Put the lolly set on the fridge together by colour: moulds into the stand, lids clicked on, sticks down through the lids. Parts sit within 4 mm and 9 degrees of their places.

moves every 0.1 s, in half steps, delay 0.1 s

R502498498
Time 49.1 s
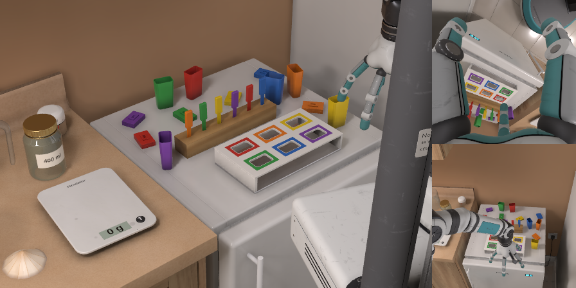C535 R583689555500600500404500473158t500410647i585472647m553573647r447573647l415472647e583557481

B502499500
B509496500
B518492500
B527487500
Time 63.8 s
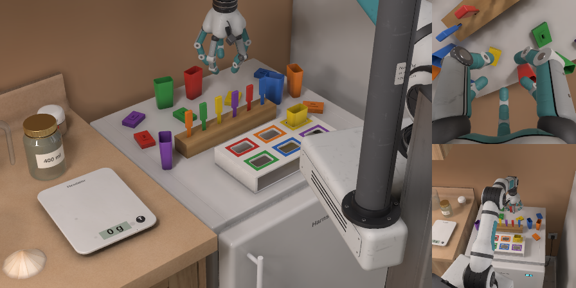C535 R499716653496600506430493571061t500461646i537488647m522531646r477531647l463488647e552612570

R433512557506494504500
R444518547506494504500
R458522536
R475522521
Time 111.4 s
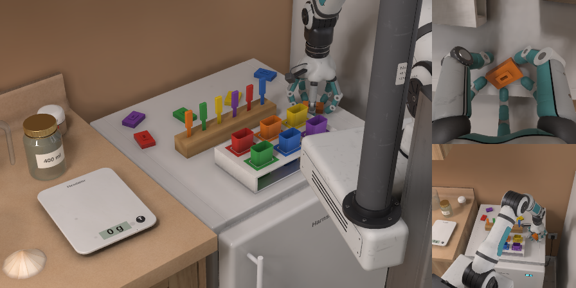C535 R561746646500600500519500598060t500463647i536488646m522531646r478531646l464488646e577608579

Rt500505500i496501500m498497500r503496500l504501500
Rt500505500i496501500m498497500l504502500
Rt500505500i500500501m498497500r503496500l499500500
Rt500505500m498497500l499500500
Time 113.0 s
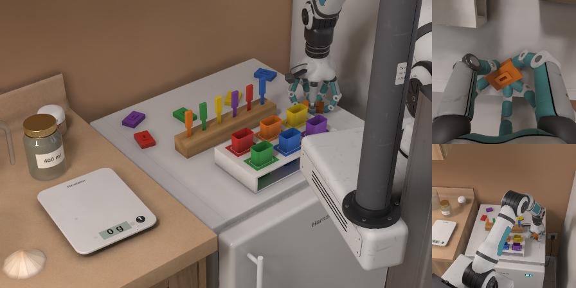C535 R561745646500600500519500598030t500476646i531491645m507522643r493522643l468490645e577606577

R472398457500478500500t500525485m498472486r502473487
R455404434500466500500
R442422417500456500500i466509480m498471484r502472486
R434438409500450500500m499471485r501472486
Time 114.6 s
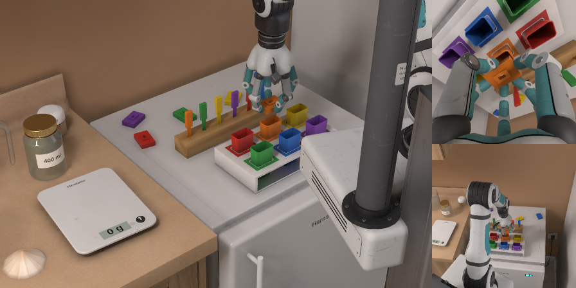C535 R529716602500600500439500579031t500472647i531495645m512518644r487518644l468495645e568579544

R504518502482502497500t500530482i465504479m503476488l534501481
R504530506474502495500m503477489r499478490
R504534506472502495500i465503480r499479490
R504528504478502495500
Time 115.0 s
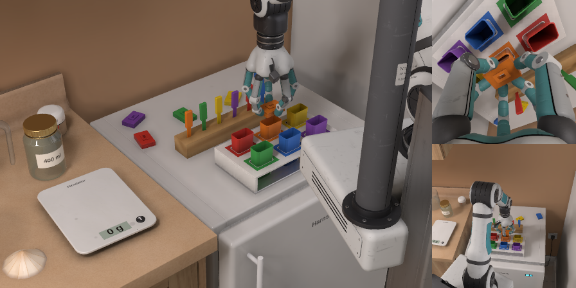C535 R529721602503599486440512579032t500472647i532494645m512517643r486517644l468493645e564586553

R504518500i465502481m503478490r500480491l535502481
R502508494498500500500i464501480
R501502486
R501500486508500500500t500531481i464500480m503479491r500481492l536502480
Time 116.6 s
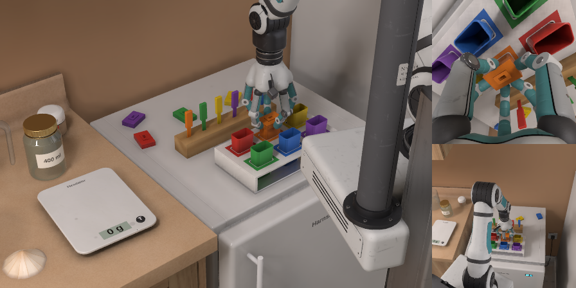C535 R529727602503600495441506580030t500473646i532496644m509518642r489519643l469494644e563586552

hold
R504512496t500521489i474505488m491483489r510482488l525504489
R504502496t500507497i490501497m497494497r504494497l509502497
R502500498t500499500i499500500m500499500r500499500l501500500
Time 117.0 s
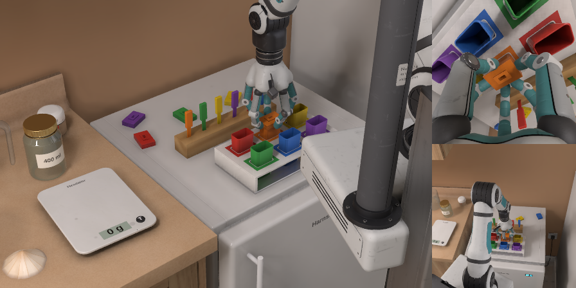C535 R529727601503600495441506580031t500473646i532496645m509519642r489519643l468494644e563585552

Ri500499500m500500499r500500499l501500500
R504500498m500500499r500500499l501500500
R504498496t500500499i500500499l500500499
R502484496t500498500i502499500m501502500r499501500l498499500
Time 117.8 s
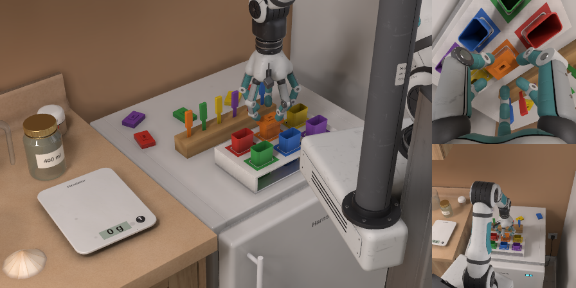C535 R528719606502600495457505590060t500459646i542488646m520530645r479530645l457487645e565583549

R481476557502570498500m504503501r497503501l501499501
R483484557502572498500i498500500m502501501
R483486557504572498500i497500500l503500500
R483488555504572498500i497500500
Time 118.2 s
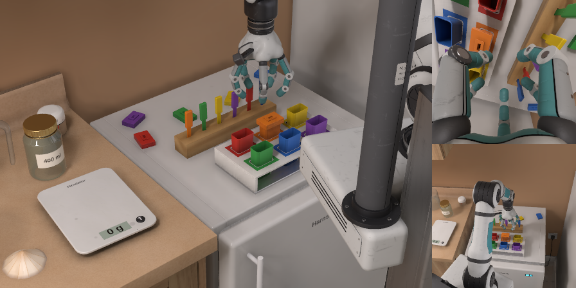C535 R524715618502600496508504600066t500459646i542487646m524533646r476533646l458486646e564587554

R483490555504572498500l503501500
R483492557504572498500
R483494557504570498500
R483494555502570500500
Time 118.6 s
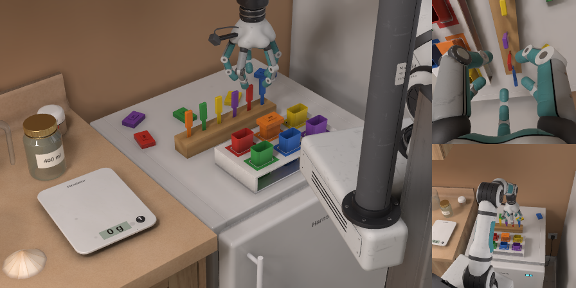C535 R519713631502600497558501582066t500459646i540487646m524533646r476533646l461487646e561593560

R483496555502572500500
R483502555504572500500
R483510555504572500500
R481518555504572500500
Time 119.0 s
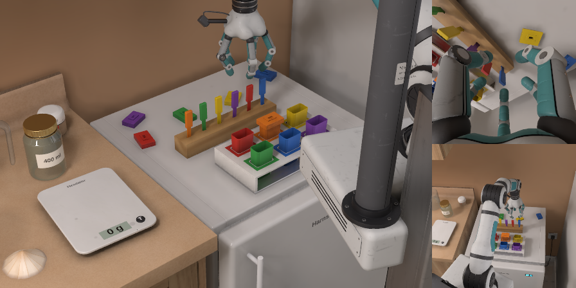C535 R515714643501600498591500541066t500459646i539487646m524533646r476533646l461487646e559601567

R481526557502572500500
R483548555502570500500
R485568553504568500500
R490584540504552502500
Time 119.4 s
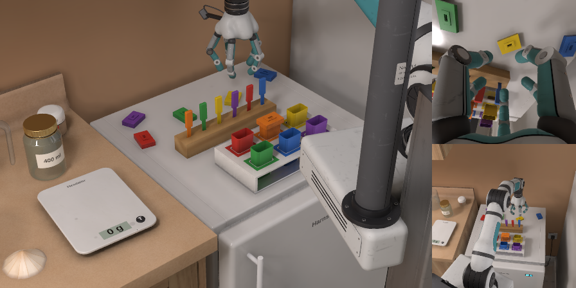C535 R511724655501600499599499490066t500459646i539487646m524533646r476533646l461487646e555617575

R493586524502532502500
R498570508502514500500
R502544502502504500500
R502518498
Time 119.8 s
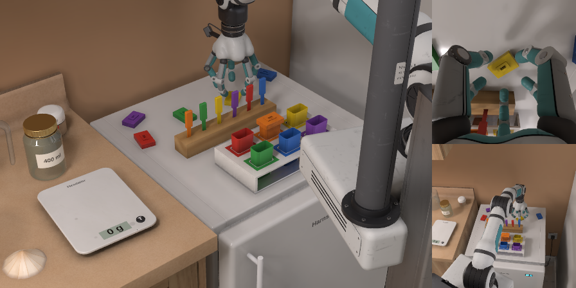C535 R510739659500600500597499475066t500459646i539487646m524533646r476533646l461487646e553630579

R504506498
hold
R502498498
R502498498
R502510494
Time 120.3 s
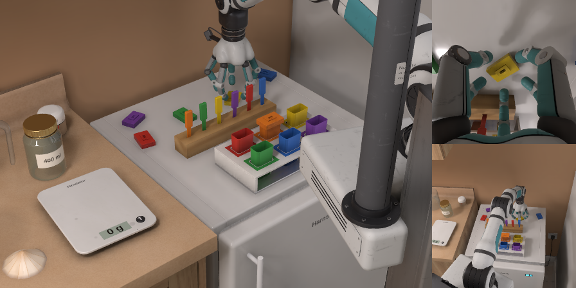C535 R510740659500600500597500475066t500459646i539487646m524533646r476533646l461487646e553630579

R502522492500498502500
R500526494
R502520498
R502510498
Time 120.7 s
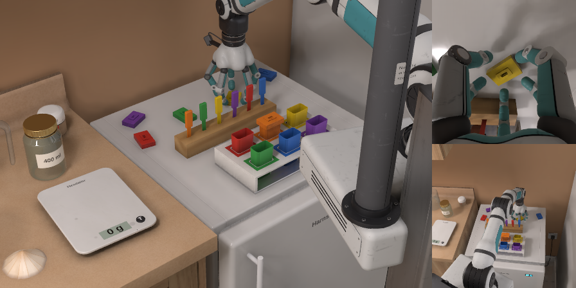C535 R510745658500600500597500476066t500459646i539487646m524533646r476533646l461487646e553633580

hold
hold
Rt500501500i499500500m499499500r500499500l501500500
Rt500505500i496501500m497496500r502497500l504501500
hold
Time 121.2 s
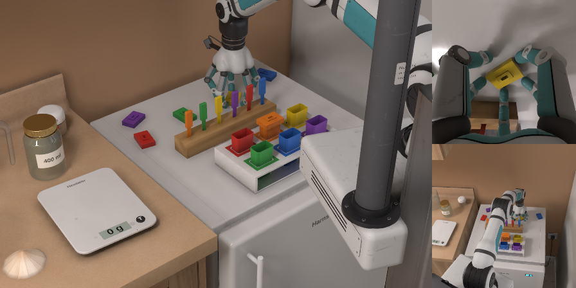C535 R510746658499600500597500476063t500460646i538488646m523532646r477532646l462488646e553633580

Rt500505500i496501500m498496500r502497500l504501500
Rt500505500i496501500m497496500r502497500l504501500
Rt500505500i496501500m497496500r502497500l504501500
Rt500505500i496502500m497496500r502497500l504501500
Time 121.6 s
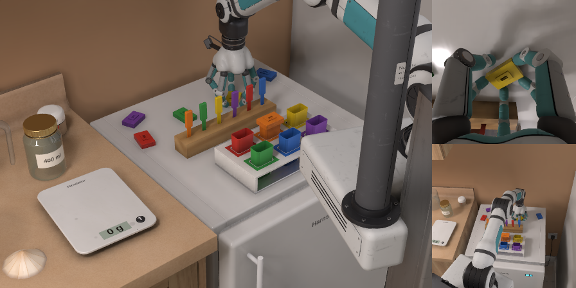C535 R510746658499600500597500476052t500467646i534489647m519527646r479529646l466489646e553633580

Rt500505500i501500500m497496500r502497500l499500500
Rt500505500i501500500m499499500r502497500l499500500
Rt500505500m501500500r502497500
Rt500505500m501501500r502497500
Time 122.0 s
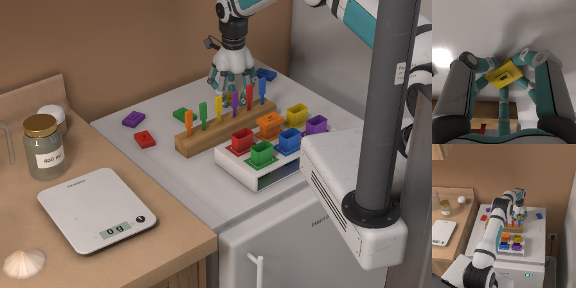C535 R510746658499600500597500476043t500473646i535489647m518525647r482525646l465489647e553633580

Rt500505500r502497500
Rt500501500i498500500m499499500r500499500l502501500
Rt500509495i484505494m490487494r508488494l515505494
Rt500519489i472509486m483476485r516477485l528509486
Rt500525484i465511479m480471478r521471477l535511479
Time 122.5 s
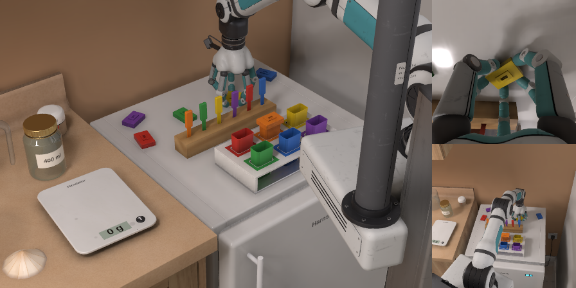C535 R510746658499600500597500476038t500476646i533490646m516523646r483523646l467490646e553633580

Ri466510481m483473480r518473480l534510481
R502490498i467509481m485473481r515474482
R504476498500498500500i466509481m495474486r504474487
R506436494500492500500m496473486r502473487l534509481
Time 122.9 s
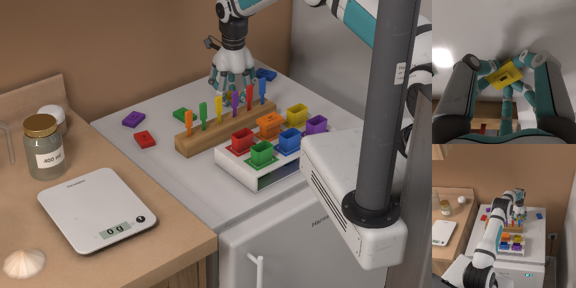C535 R510745658500600500597500476030t500477646i532491645m507522643r493522642l468490645e553631579

R513400487500480500500m497472486r502472486
R523388473500460500500
R534400462500442500500m499472486r502472486l534511480
R536422458500432500500r501472486
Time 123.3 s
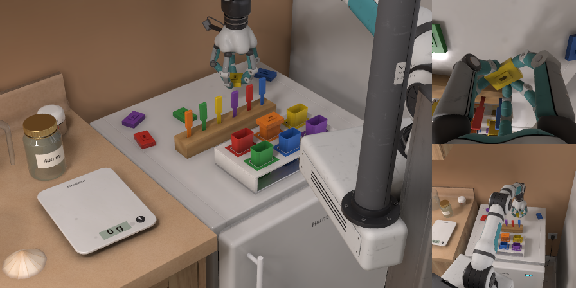C535 R513726654500600500600500497031t500476646i532491645m508522643r492522643l468490645e557612573

R538446456500430500500i466509480m500471486r500471486
R538464456500428498500
R538472456500428498500i466510480m501471486r499471485
R538478454498428500500
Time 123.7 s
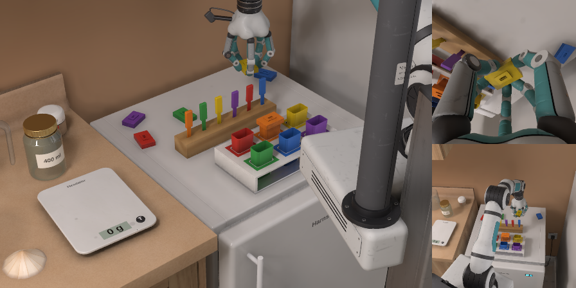C535 R520715645500600501588500548031t500476646i532490645m509521644r491521644l468490645e562598566

R538484456498428500500t500525484m502471486r497470486l535512479
R538488456500428500500
R538492456500428500500m503471486r497470486
R538492454500428500500
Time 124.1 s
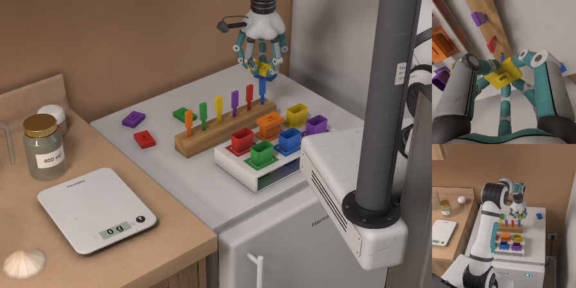C535 R528712635499600501551500586032t500475646i532490645m511521644r488521644l468490645e567590560

R538494454500430498500t500526484m503471486r498470485
R538496456500430498500
R538498456498428500500i466511480r500472485l535506480
R538498456498428500500t500529483i465507480m501476488r501474486l534501481
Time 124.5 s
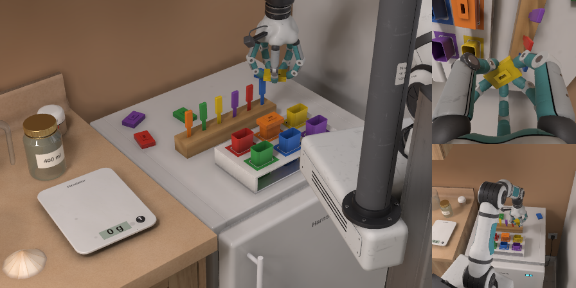C535 R536712626500600501501499600033t500473646i532493645m514518644r485518645l469496645e571584554

R538502456500430500500
R534506460500434500500i465506480m501477489r501475487l534501481
R530510465500444500500
R521516475500460500500i464504480r501476487l535500480
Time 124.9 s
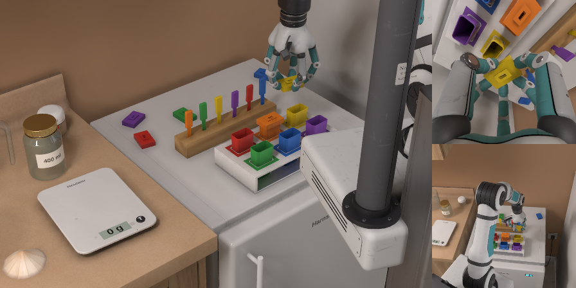C535 R543713617499600500452500588033t500473646i532493645m514518644r485518645l469494645e574580549

R515518485500476500500
R508512492500488498500t500529482i464503480m501478490r501477488l534500481
hold
Rt500530482m502479491r500478489l534500481
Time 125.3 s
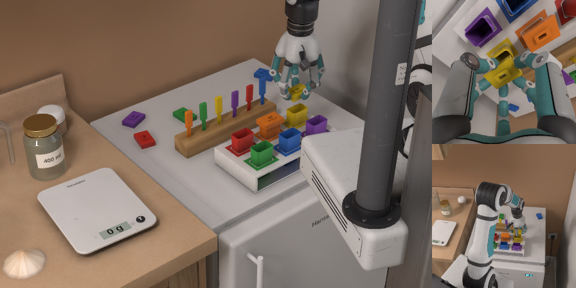C535 R546716615500600500439500579033t500473647i532493645m514518644r485518644l469493645e574580550

hold
R502500498498502500500i464501480m502480491r500479490l535500481
R502506500492502500500
R504514504484500499500i462501479m502480492r500480491l535500481
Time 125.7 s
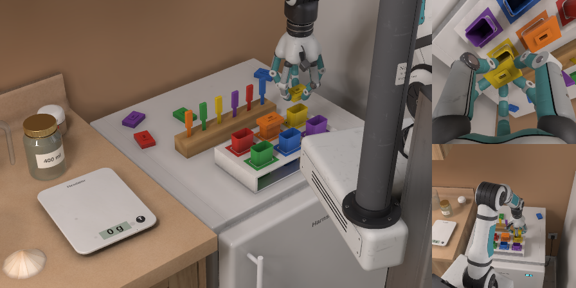C535 R545716614500600499439501580033t500473647i532493645m514518644r486518644l469492645e574581551

R504522506478500497500
R504528506474500497500t500530481i463500479m502481492r500481491l535499480
R504524506476500497500
R504518504480500499500i463499479m502482492l535498480
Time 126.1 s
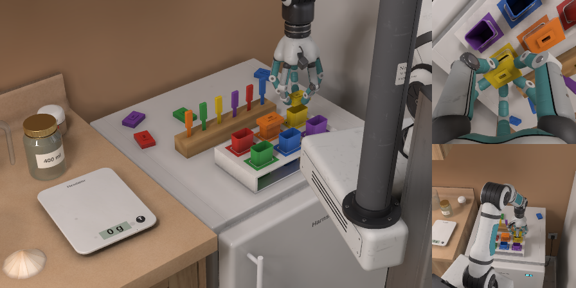C535 R546721615503598482440516578033t500473647i532493645m514518645r486518644l469492645e572589561

R502514500488500499500i463498480m502482493r499482492
R502512498
R502506492
R501500486504500500500
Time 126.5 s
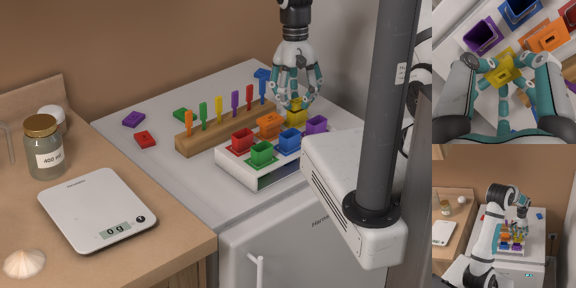C535 R546725616503597475440522577033t500472647i532492645m514518645r486518644l469492645e571592564

R501500486516500501500
R502502490526500503500
R504504494522500503500
R504506500512502503500
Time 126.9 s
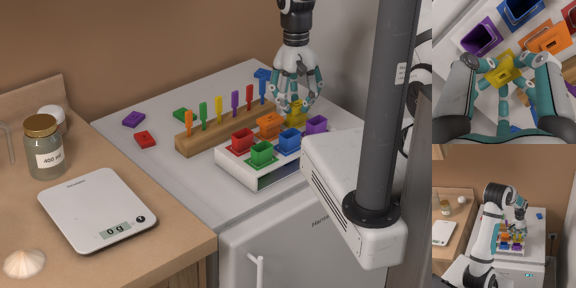C535 R546725614502599487439511579033t500472647i532492645m514518645r486518644l469492645e571587559

R502512504506500500500t500531480m503483493l536497480
R502518502502500500500
R502520496m503484494r498483493
R504522496
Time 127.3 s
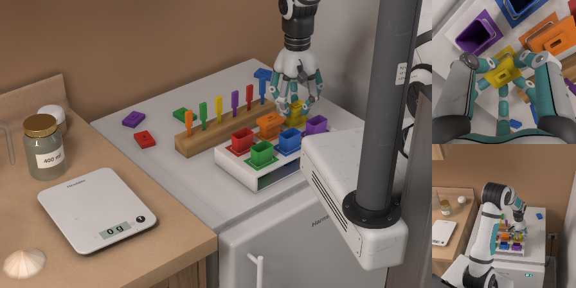C535 R546727615502600492440508579032t500472646i532492645m514517644r486517643l469491645e571588559

R504522496t500528484i466509481m483478481r517479482l532509482
R504524494
hold
Rt500528485m486478484r513479485l532506483
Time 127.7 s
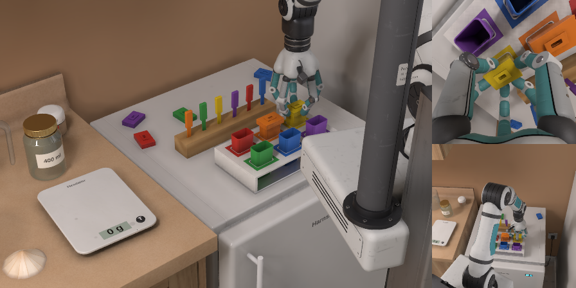C535 R546727615502600491440508579030t500473646i532494645m510518642r490518642l469494644e571588559

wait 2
R504512496t500514494i482503493m493488493r507488493l517503493
R504502496t500499500i499500500m500499500r500499500l501500500
R502502496i500499500m501500500r499500500l500500501
R502502496l501500500
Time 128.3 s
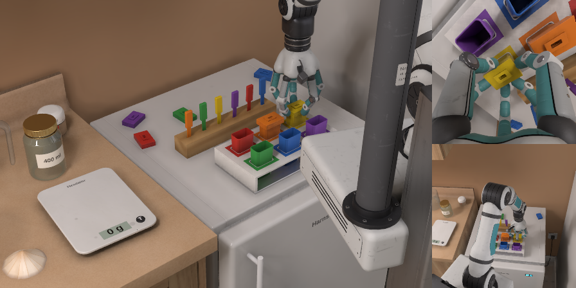C535 R546727615502600491440508579034t500471646i534494645m511520643r488520643l467493645e571588559

R504500496t500500499i500500499m500500499r500500499l500500499
R504496496t500500499i500500499l500500499
R502484498t500495500i504499500m503504500r497504500l496498500
R498466498500498500500t500489500i509495501m510512502r490511502l491495501
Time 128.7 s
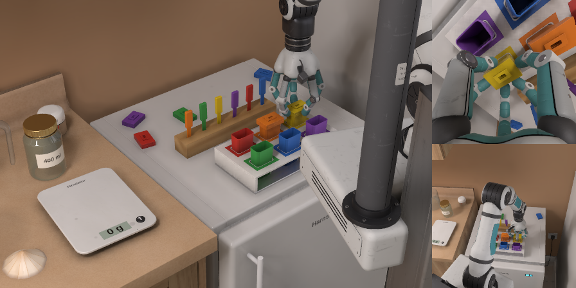C535 R546726614502600491440508579037t500469646i536493645m512521643r488521642l466493644e571587558

R478440499500490502500t500489501i509494502m511512503r489512504l490493502
R454422498502478502500t500494500i505495501l494495501
R422432498502466504500i500497501m505504502l498498501
R398454497502456504500i498499500l501500501
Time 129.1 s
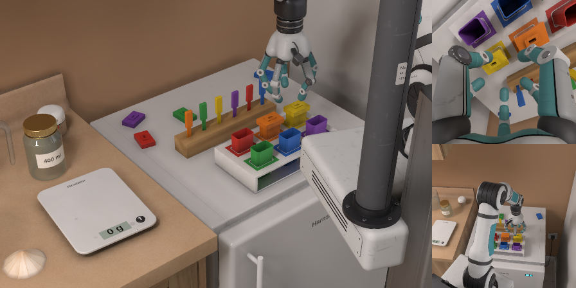C535 R536712614501600492428506570064t500459646i543487646m523532646r477532646l457487646e570582551

R386474498502450504500i497500500l502500500
R384484496502450504500i497501500l503500500
R384492496502450504500l503501500
R384496496504448506500
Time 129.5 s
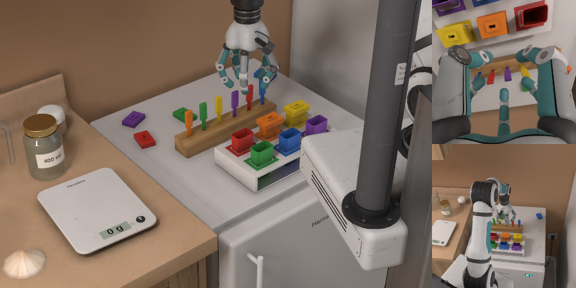C535 R511709614502600494408504539065t500459646i540487646m524533647r477533646l460487646e559587551

R384502496504448506500
R384506496504450504500r499501500
R384514496504450504500
R384522496504450504500
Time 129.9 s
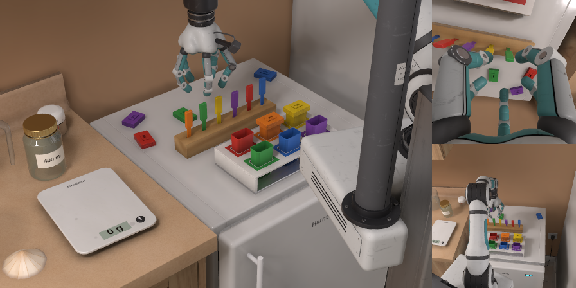C535 R485710614501600497400501501065t500459646i539488646m524533647r476533646l461488646e547596553

R390534497502452502500
R396548499504454502500
R410566498504460504500
R426580496502466504500
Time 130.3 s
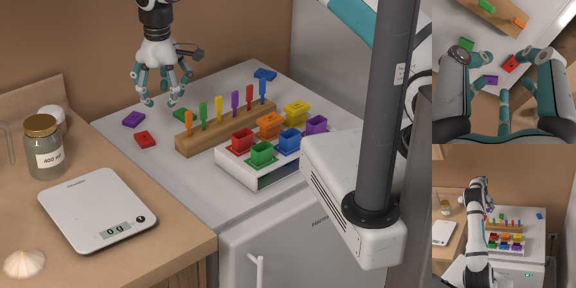C535 R462721613501600499405500468066t500459646i539488646m524533647r476534646l461488646e533614555

R450586498502478502500
R472580499502488502500
R490560500502494502500
R500538500
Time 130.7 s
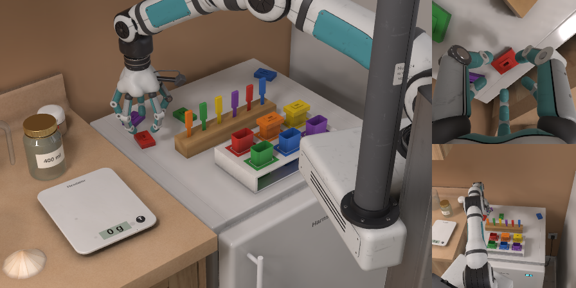C535 R454738613500600500410500457066t500459646i539488646m524533647r476534646l461488646e527630557

R504518500
hold
hold
hold
R502504494
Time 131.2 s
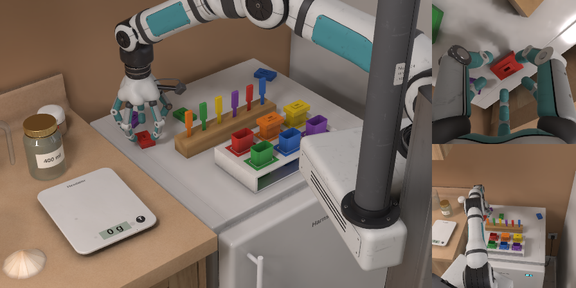C535 R454740613500600500410500457066t500459646i539488646m524533647r476534646l461488646e527632557

R504510492
R504518492500498500500
R504520494
R502518496
